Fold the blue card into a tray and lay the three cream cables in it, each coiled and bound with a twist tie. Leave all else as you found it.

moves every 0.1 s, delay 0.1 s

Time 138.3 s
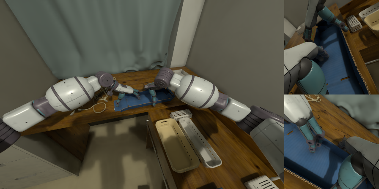C539 R517621384502600493472507596119t523493651i529650636m505651636e623587308 L474626378501600502411502455119t521527644i530357646m506356646e371578288 E491540

Rt499511501i500483508m501491504
Rt499511500i500482508m501491504
R500507498499499500500t498509500i501483508m501491504 Lm497504502
Rt498508500i501483507m501492504
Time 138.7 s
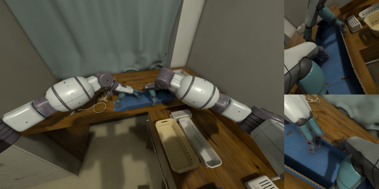C539 R517621384501600495473505596119t523502652i529645640m505645640e623587307 L474626378501600502411502455119t521527644i530357646m506355646e371578288 E491540

Rt498509501i501482508m501491505
Rt498511501i501481508m501491505
Rt497512501i501481508m501490504 Lm497505502
Rt497513501i501480508m501490504
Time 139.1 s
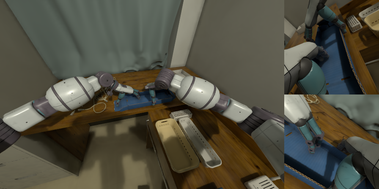C539 R517620384501600496473504596119t522503653i529643642m505643643e623587307 L474626378501600502411502455119t521527644i530357646m506355646e371578288 E491540

Rt497513501i501480508m501489504
Rt497513500 Lm498506502
Rt497514500i501479508m501489504
Rt497515500m501488504 L499509501
R500507498t497516500i501479507 L499497500
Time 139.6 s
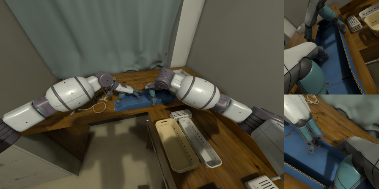C539 R517620384500600497473503596119t522503653i529642643m505642644e624587307 L474626379501600502411502455119t521527644i530357646m505356646e371578288 E491540

R500506499 L498484500t500497502
R500505500t498519501i501479507 L498472501499498500500t501499501m500503500e496484503
R500504500t499521501m501490503 L499468500499497500500t500502500m501498499
R500503500t498526504i501476510m501484508 L498473499500494500500t500502499m502496499
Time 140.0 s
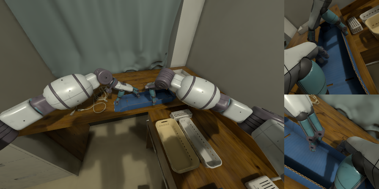C540 R517620384500600497473503596119t521500653i529638646m506639646e624587306 L473620378501600501411501454119t521524645i530357646m504361648e370574288 E491540

Rt499519504i501482509m501487507 L498480499500492500500m501496499
Rt499512504i501487507m500491506 L496487500500488500500t500501499
R500506499t499507502i501492504m500495503 L496492499499485500500
Rt500505501i501493503m500497501 L495496499499483500500
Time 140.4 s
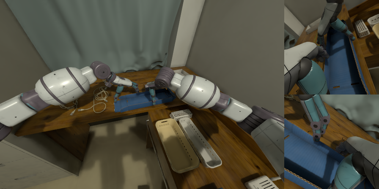C539 R517619384501600496473504596119t520495654i529638649m506636651e623586307 L472610378501600501418501443119t522526645i530357646m505357647e368570288 E491540

Rt501504501i501493503m500497501 L495498499500482500500
Rt501503501i500493503 L495500498500482500500e494496495
Rt501502501i500494503 L495500498500482500500
Rt501501501m500498501 L495499498500481500500
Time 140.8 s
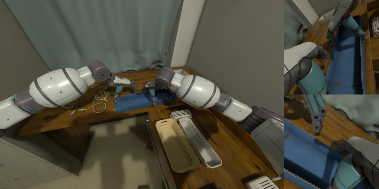C539 R517619384501600496472504596119t521491653i530639649m506636652e623586307 L470609377501600500435501424119t522526644i530357646m505357647e365569286 E491540

Rt501501500 L495501498500481500500
Rt500501500 L495500498500481501500
L495500498500482501500
Rt500504501m500498500 L496499498500482500500
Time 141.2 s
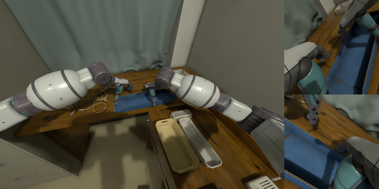C539 R517619384501600495472505596119t522489653i529639649m506635652e623586307 L468609376501600500455501411119t522526644i530357646m505357647e364569285 E491540

Rt500508502i500493502m500497500 L496500498500482500500e504500504
Rt500509503m500496501 L495500498500481501500e504499505
Rt500511503m500496501 L495500498499481501500e506500506
Rt500515504i500493503m500494502 L495499498499482501500e506501506
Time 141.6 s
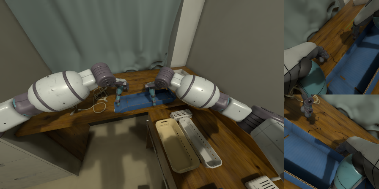C539 R517619384501600495472505596119t522489653i529637649m506634652e623586307 L466608375501600501484501401119t522526644i530357646m505357647e365569286 E491540

Rt500514504 L495499499500482501500e507501507
Rt500510503i500494503m500495501 L495500498500481501500
Rt500508502i500494502m500496500 L496500499499481500500
Rt500506501i500494502m500497500 L495500499499482500500
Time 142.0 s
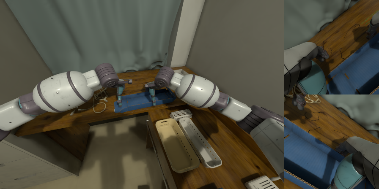C539 R517619384501600494472506596119t521489653i529639649m506634653e623586308 L464607374500600501512500401119t522526644i530357646m505357647e368570288 E491540

Rt500505502i500495502m500498500 L496500498500483501500
L498500498500489501500
Rt500507502i500495502m500497501
Rt500513503i500493502m500494501
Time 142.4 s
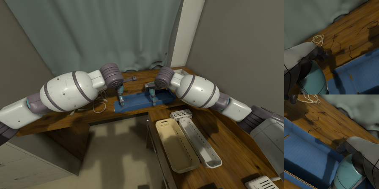C539 R517619384501600494472506596119t522488652i529638649m506634652e623586307 L462607373501600501533500406119t522526644i530357646m505357647e372572291 E491540

Rt500515504i500492503m500494502
Rt500512503
Rt500515504m500493502
Rt500513503i500493503m500494501 L501501501
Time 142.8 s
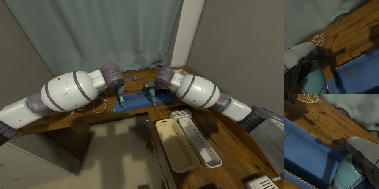C539 R517619384501600494472506596119t521488653i529637649m506634653e623586307 L462607373500600500535500406119t522526644i530357646m505357647e372572291 E491540

Rt500508502i500494502m500496500
Rt501507502i500495502m500497500 L501501501
Rt500506502m500498500
Rm500497501
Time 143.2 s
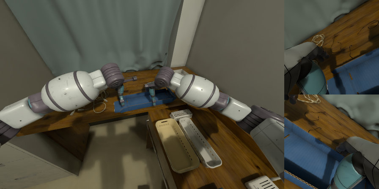C539 R517619384501600494472506596119t521488652i529637649m506634653e623586307 L462607373500600500534500406119t522526644i530357646m505357647e372572291 E491540

Rt500509502i500494502m500495501
Rt500506502i500497502m500497501 L501504498
Rt500501500i500499500m500499500 L504512493500501500500e499503498
Rt500499500i500501500m500501500 L505520491e498506496
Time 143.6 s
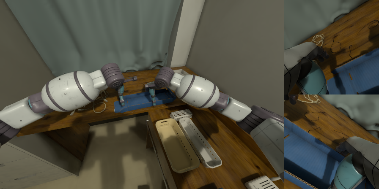C539 R517619384501600494472506596119t522489653i529637649m506634653e623586307 L462607373500600500534500406119t522526644i530357646m505357647e372572291 E491540

Rt500499499i500500499m500501499 L503524494500501500500
L501525499
L500525501
Ri500498501 L501521500t500497502i500504503m500503502
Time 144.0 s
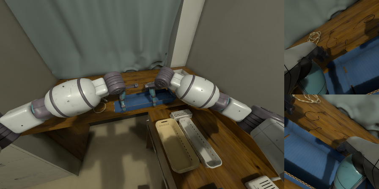C539 R517620384501600494472506596119t522486652i529641648m506635652e623586307 L464615370500600500533500406119t522526644i530357646m505357647e372576290 E491540

Rt500502501 Lt500494504i500508505m500507505
Rt500503501i500497502 L500502500500499500500t500491505i500511506m500510506
Ri500496502 Lt500490506i500512506m500511506
Rt500505501 L500499500500499500500t500504497i501500500m500511504
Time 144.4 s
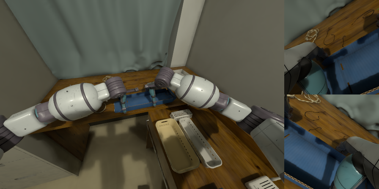C539 R517620384501600494472506596119t522485651i529642647m506636652e623586307 L464622370500600500534500406119t521522647i530364650m505363651e372579289 E491540

Ri500495502 L500499500500499500500i500497498m500511502
Ri500495502 L500500500500498500500m500511500
Rt499498499i501493503 Lt500504498m500511500
Rt499502500i501492503m500497500 L501499500t500502499m500511500
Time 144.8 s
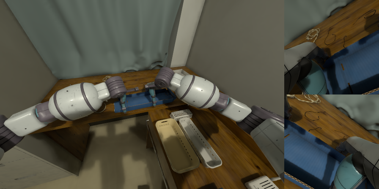C539 R517620384501600494472506596119t522487651i529641648m506636652e623587307 L464621370500600500535500406119t521524646i530365651m505375655e373579289 E491540

Rt500509502i500490504m500496501 L500499500500499500500m500512500
Rt501515503i500490503m500495501 L500499500m500512500
Rt501516503i499490503m500495501 L500500500500499500500t500495502i500503501m501500500
Rt501512503 L500500501500499499500t500481506i500513504m500502500
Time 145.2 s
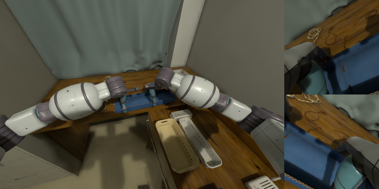C539 R517620384501600494472506596119t521487651i530635650m506633652e623586307 L464621370500600500537500407119t521526644i530364650m506388654e373579289 E491540

Rt501510502i499494502 L500500501t501467508i500522505m500505499
L500500500t501465506i500523505m500510499
Rt501509502i500495502 L500500500500500499500t501473504i500518503m500514498
Rt500507502i500496502m500497501 Lt500475504i500519504m500518497
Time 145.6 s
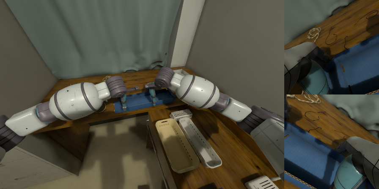C539 R517620384501600494472506596119t522491652i529634650m506632652e623586307 L464621371501600500537500407098t522505651i530380654m506393654e373579289 E491540

Rt500505501i500497501m500498500 L500500500500500498500t501471499i500527497m500528495
Rt500503501i500497501m500499500 L500500500t502470496i500525496m500520497
Rt501501500i500499500m501500500 L500500500501500499500t502476494i500523493m501515499
Rt501499500i500501500 L500500500501499499500t502477491i500521494m501521499
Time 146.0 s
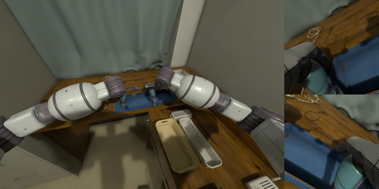C539 R517620384501600494472506596119t522490652i529635650m506632652e623586307 L464621370503600500537499407029t522467653i529412655m506422650e372579288 E491540

Rt501499500 L500500500501499498500t501491496i500512497m500517500
Rt500504502i500493504m500494503 L501500501501500497500t500502500i500504500m500513501e497498498
L502500501501500497500t499513504i500490503m500476503
Rt501506502i500492504 L505500501501500495500t499519506i500485504m500472504
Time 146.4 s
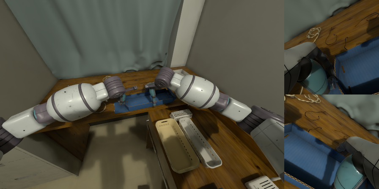C539 R517620384501600494472506596119t522486651i529637650m506632653e623586307 L464621371506600502538499408000t523449647i529429650m506440651e371580287 E491540

Rt502506503m499497501 L510500503502500492500t499518504i500486503m500474502
Rt503507502 L514501504503500490500t500516504i500491502m500488501
Rt503507503m499499500 L516501504503500488500t500516502i501489501m500489501
L515501504503501489500t500520501i501483500m500485500
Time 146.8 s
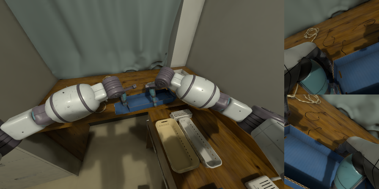C539 R517619384501600494471506596119t519481649i530635651m506629655e623586307 L468620372516599504538498408035t521468652i529413654m506411654e371582286 E491540

L513500504503501491500t501520500i501481500m500484500
L510500503502501494500t502518500i501484500
L507499503501500495500t502514500i502488500
L507499502501501496500t503513500i503489500
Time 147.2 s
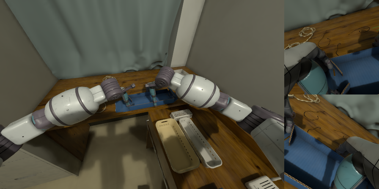C539 R517619384501600494472507596119t519482650i528636651m505629654e623586307 L473621373527596507538496407066t520484653i528399654m506396654e371586283 E491540

Rt503509503 L507499502502501497500t504513499i504488499
Ri503493503m501499500 L508499501502501497500t504513499i504488499
L508499501502501497500i505487499
L508500502502501497500t504513499i505487499
